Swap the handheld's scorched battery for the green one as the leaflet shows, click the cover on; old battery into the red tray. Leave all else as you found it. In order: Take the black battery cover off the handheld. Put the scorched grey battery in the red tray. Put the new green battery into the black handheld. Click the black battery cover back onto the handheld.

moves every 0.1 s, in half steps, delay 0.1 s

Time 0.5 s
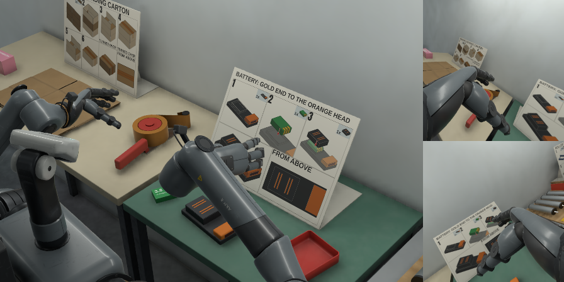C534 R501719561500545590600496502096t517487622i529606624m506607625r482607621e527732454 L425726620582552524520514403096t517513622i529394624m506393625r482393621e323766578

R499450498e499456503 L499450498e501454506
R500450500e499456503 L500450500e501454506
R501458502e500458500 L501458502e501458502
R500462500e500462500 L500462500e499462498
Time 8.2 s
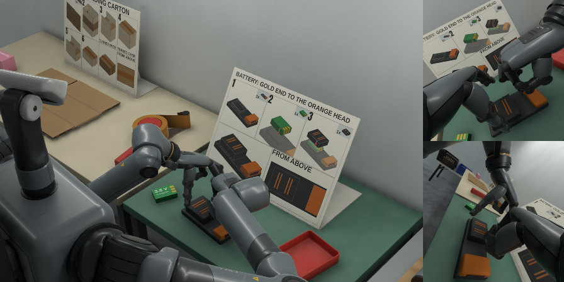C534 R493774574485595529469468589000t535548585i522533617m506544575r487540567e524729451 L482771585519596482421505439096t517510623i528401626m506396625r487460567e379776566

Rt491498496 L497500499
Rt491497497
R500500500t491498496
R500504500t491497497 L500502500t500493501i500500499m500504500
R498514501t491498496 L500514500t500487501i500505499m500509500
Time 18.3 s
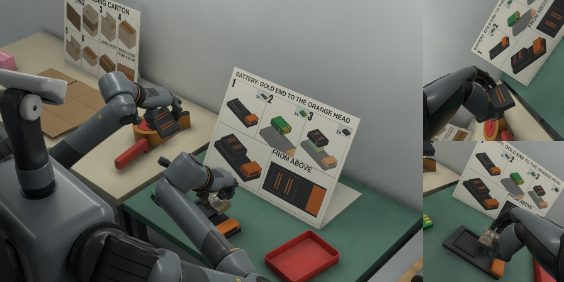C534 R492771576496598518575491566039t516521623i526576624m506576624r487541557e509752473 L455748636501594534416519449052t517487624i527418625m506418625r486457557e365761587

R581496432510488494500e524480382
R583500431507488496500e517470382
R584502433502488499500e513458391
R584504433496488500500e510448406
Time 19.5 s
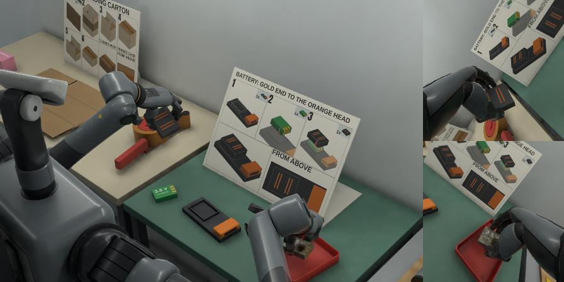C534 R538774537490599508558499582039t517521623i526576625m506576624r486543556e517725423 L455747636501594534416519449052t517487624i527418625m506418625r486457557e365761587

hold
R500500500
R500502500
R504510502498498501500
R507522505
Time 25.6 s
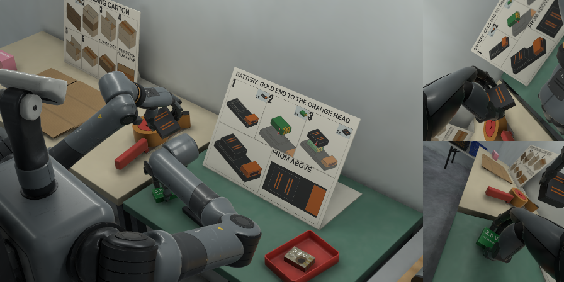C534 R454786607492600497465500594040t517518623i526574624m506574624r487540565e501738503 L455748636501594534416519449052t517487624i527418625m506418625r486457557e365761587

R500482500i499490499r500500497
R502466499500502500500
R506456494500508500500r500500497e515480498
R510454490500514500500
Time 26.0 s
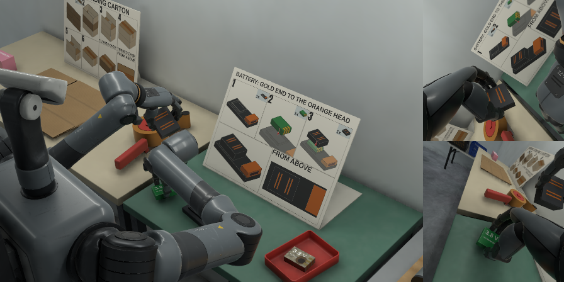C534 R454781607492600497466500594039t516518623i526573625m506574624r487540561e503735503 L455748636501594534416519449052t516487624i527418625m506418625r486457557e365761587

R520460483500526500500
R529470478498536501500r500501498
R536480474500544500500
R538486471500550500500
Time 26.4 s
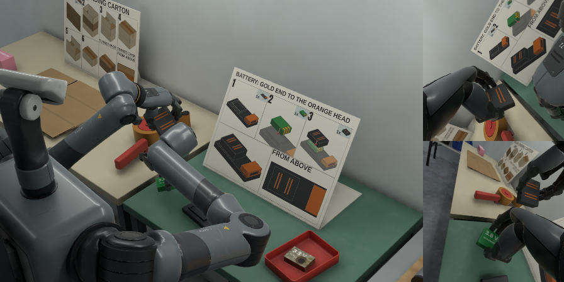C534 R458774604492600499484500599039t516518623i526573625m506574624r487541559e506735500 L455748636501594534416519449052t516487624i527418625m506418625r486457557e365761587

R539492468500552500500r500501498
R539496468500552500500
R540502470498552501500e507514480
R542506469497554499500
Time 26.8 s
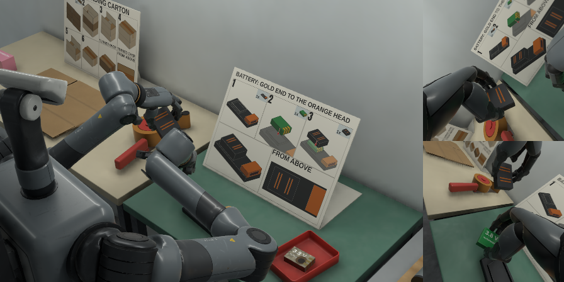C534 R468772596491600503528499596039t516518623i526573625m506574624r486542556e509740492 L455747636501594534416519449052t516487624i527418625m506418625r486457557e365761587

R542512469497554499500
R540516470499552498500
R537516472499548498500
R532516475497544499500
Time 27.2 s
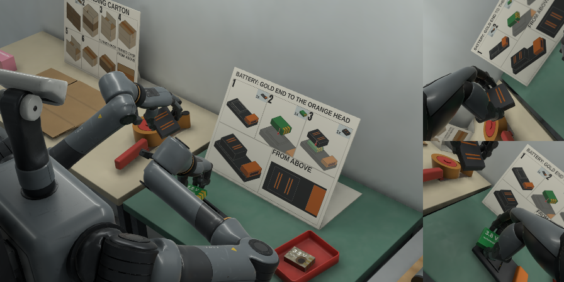C534 R476774590493600506560500580039t516518623i526573625m506574624r486542556e508743489 L455747636501594534416519449052t516487624i527418625m506418625r486457557e365761587

R524514481497534499500
R516508488499522498500e499502498
R508504493 Lt504466492
R502502496500502500500
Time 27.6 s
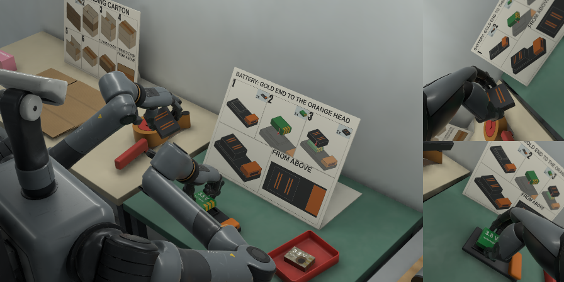C534 R482776586495600507579500561039t516518623i526573625m506574624r486542556e507746488 L455747636501594534416519449052t516487624i527418625m506418625r486457557e365761587

hold
hold
R498508501t503516497r500501500
R498518501
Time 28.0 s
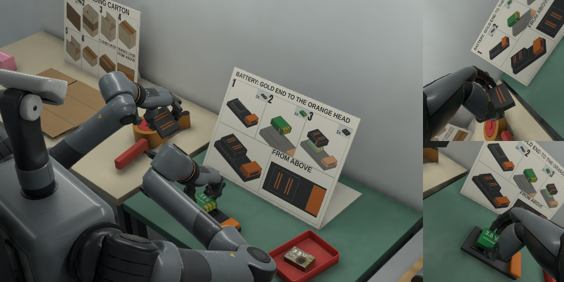C534 R482777585495600507579500561039t516518623i526573625m506574624r486542556e507746488 L455748636501594534416519449052t517487624i527418625m506418625r486457557e365761587

R498520501
R498514501502500499500
R499512498
R499512498
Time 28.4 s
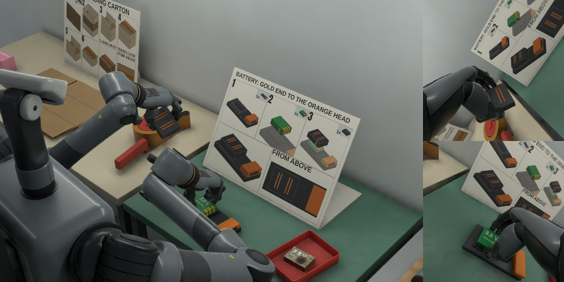C534 R482781586496600508579499561039t517518623i526573625m506573624r486543556e507747487 L455748636501594534416519449052t517487624i527418625m506418625r486457557e365761587

hold
hold
R500502500t501512498i499493498m500495499
R500498500t500504500i500498500m500498500
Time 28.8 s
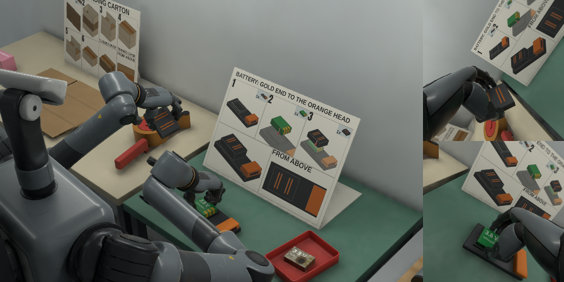C534 R482782585496600508579499561039t518518623i526573625m506573624r486543556e506748487 L455747636501594534416519449052t517487624i527418625m506418625r486457557e365761587

Rt500499500i500501500m500501500
R500494500t500499500i500501500m500501500
R500480500t500499500i500502500m500502500
R500464500t500498500i500502500m500502500 L501500497
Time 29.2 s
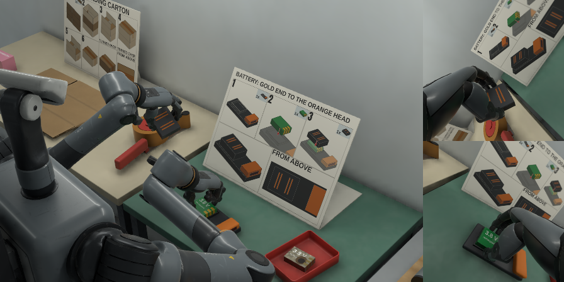C534 R482781586496600507579499561043t517516624i526575625m506575624r486543556e506748487 L455748636501594534416519449052t517487624i527418625m506418625r486457557e365761587

R506458494501498497500t500495500i501507500m500506500r500499502 L508506486496500498500
R516456488500498496500t500491500i501511500m500510500r500499505 L517514469491500496500
R536458479499496491500t500494500i501509500r500499505e527476482 L527522452484498496500
R553460472501492486500r500499505e535472468 L536528435478498494500
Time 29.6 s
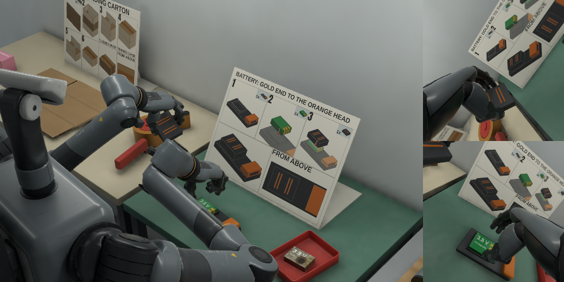C534 R484771584498600508578497562057t517509624i527584625m506582624r487542560e508745487 L457750631503596529416518448052t517487624i527418625m506418625r486457557e366762586

R564462463501490481500m500502500r500499505e538472455 L544534424474498492500
R572464456501490478500r500499504e539472443 L547540417471498489500
R581464453500490477500r500499503e540468430 L547542417471498489500
R586466450499488475500 L543540419472498491500
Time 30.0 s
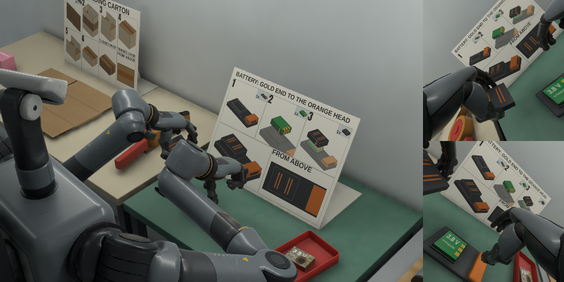C534 R502762574515599509571483568062t517508624i527586625m506586624r487541566e519737473 L468760611510599506419512443052t517487624i527418625m506418625r486457557e373769578

R581468453500488477500 L544542421472498491500
R570472457501490478500 L544546424473498490500
R553480467500492484500 L539546431474498492500
R535486480501494490500 L532544440477498492500
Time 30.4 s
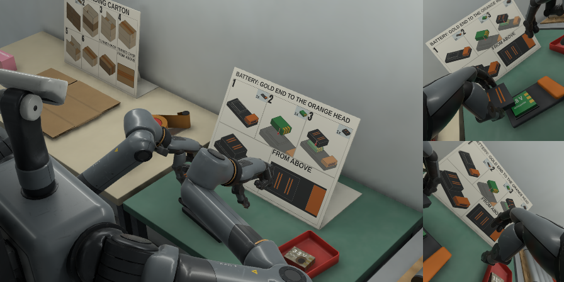C534 R518755564529595511562472574062t517508624i527586625m506586624r487540566e523731457 L478769593516598486420505440052t517487624i527418625m506418625r486457557e377775569

R518494492500498496500 L524534458483498494500
L514524473488498495500
L506512487
hold
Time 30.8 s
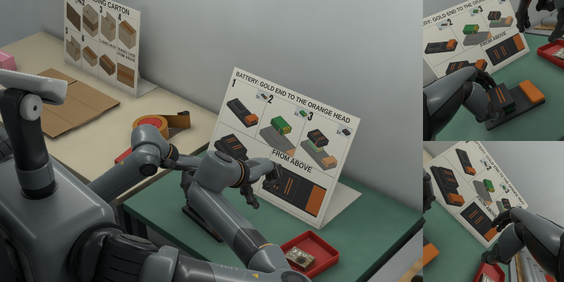C534 R520755563531594511560471574062t517508624i527586625m506586624r487540566e523730455 L481775586519595477421501439052t517487624i527418625m506418625r486457557e378777564

L500500500
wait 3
L497498499
L496498498
R499500498 L498498497
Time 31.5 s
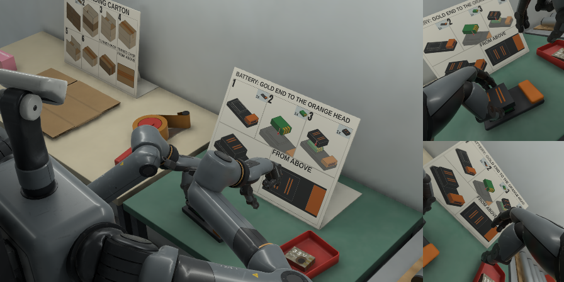C534 R520755563531594511560471574062t517508624i527586625m506586624r487540566e523730455 L481775586519595477421501439052t517487624i527418625m506418625r486457557e377777563

hold
hold
L498510501499500498500
L498520501498500497500
L498522501
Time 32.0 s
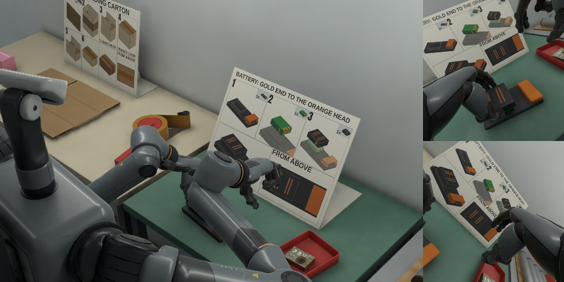C534 R520755563531594511560471574062t517508624i527586625m506586624r487540566e523730455 L481776586520595477421502439052t517487624i527418625m506418625r486457557e377777563

L498518501501500497500
L500516500
L500514500
L499516498
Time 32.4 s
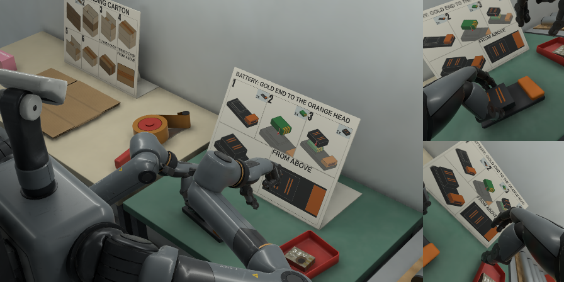C534 R520755563531594511560471574062t517508624i527586625m506586624r487540566e523730455 L481780586522595477421503439052t517487624i527418625m506418624r486457557e374778561

L500516500
L500510500
hold
L502504499
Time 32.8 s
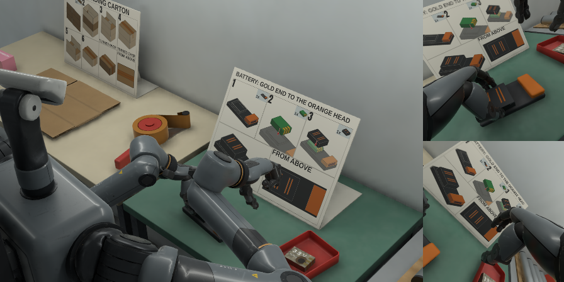C534 R520755562531594511560471574062t517508624i527586625m506586624r487540566e523730455 L481782586522595477421503439052t518487624i527418625m506418624r486457557e373778560

L500500500
L500496500
L500494500500500500500
hold
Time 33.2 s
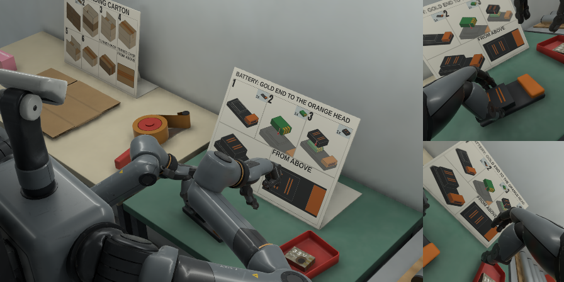C534 R520755563531594511560471574062t517508624i527586625m506586624r487540566e523730455 L481782586521595476421502439052t517487624i527418625m506418624r486457557e373778560

hold
hold
L500498500t502466491i500516498m499519494
L500500500502500499500
hold
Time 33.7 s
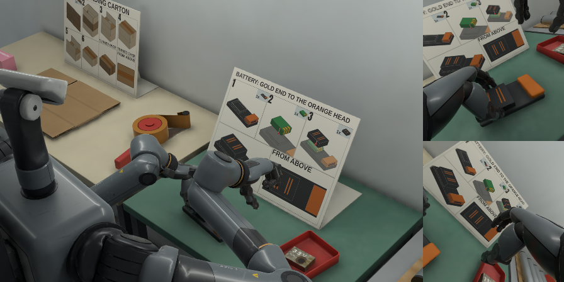C534 R520755563531594511560471574062t517508624i527586625m506586624r487540566e523730455 L481781586521595477421503439052t517487624i527418625m506418624r486457557e373778560

L499500498
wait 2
L500498500t502474495i500512499m500514496
L500496500t501491499i500504500m500505499
L500494500t500501500i500499500m500499500
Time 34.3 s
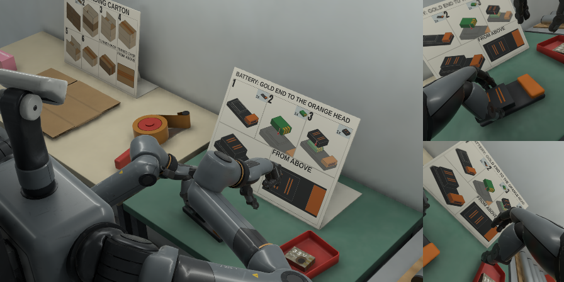C534 R520755563531594511560471574062t517508624i527586625m506586624r487540566e523730455 L481781586521595477421503439053t517487624i527418625m506418624r486457557e373778560

L500490500t500501500i500499500m500499500
L500476500t500501500i500498500m500498500
L497458502503500501500t500501500i500498500m500498500
L487440521516500504500t500506500i501494500m500495500r500501502
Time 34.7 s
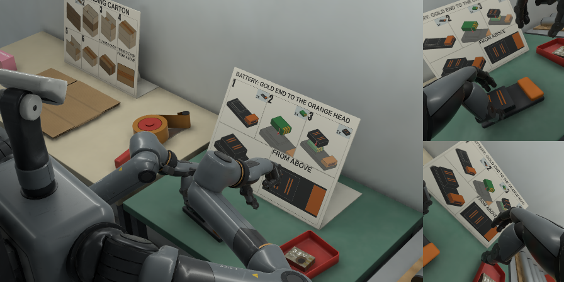C534 R520755563531594511560471574062t517508624i527586625m506586624r487540566e523730455 L481776586522595478421504439057t517489624i527416625m506415624r486457557e375777562

L477432544530502508500t500511500i501490500m500490500r500501505
L465440560539504512500t500514500i501486500m500486500r500502506
L460452570547504514500t500510500i501491500m500491500r500502506
L460460570547502514500i500498500m500497500r500501505
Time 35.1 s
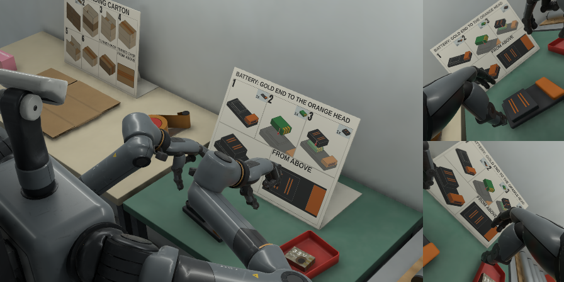C534 R520755563531594511560471574062t517508624i527586625m506586624r487540566e523730455 L475764597515599501419513442082t517502624i528403625m506404624r487459562e376774571

L463466563545502513500t500501500
L473476548534502510500r500500502
L482486533522502506500t500499500
L491492517511500503500
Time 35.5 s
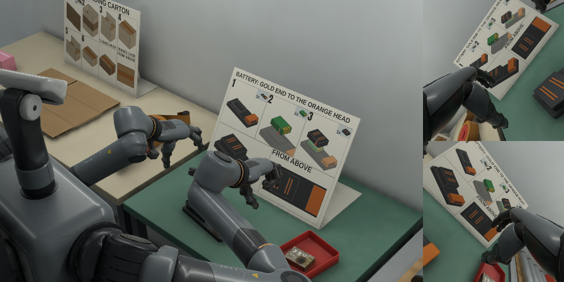C534 R520755563531594511560471574062t517508624i527586625m506586624r487540566e523730455 L468757611508595530417523449085t517504624i528403625m506403624r487460566e370768579

L496498505
hold
hold
hold
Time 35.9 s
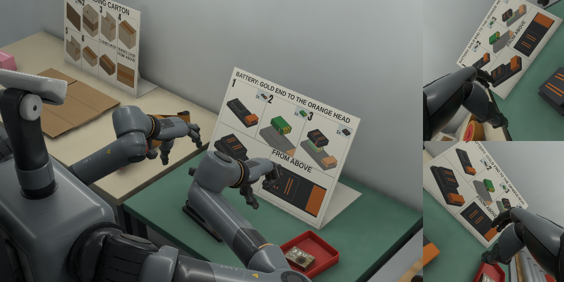C534 R520755563531594511560471574062t517508624i527586625m506586624r487540566e523730455 L467757612507594533417524450084t517503624i528403625m506403624r487460566e369767580

hold
hold
hold
hold
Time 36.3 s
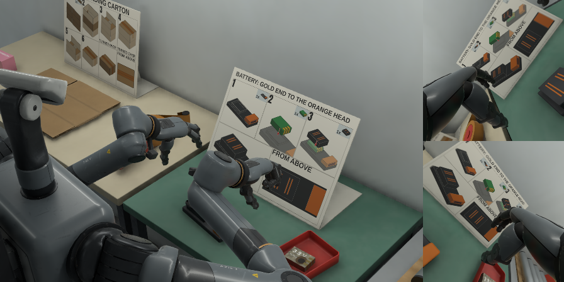C534 R520755563531594511560471574062t517508624i527586625m506586624r487540566e523730455 L467757612507594533417524450084t517503624i528403625m506403624r487460566e369767580

hold
hold
hold
hold
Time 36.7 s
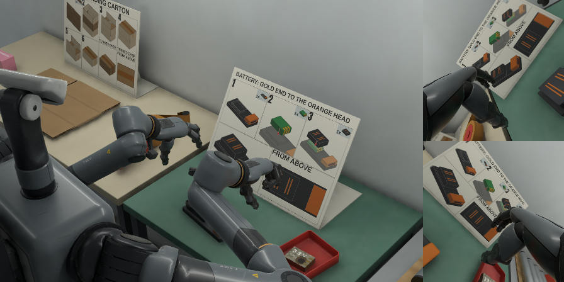C534 R520755563531594511560471574062t517508624i527586625m506586624r487540566e523730455 L467757612507594533417524450084t517503624i528403625m506403624r487460566e369767580

done
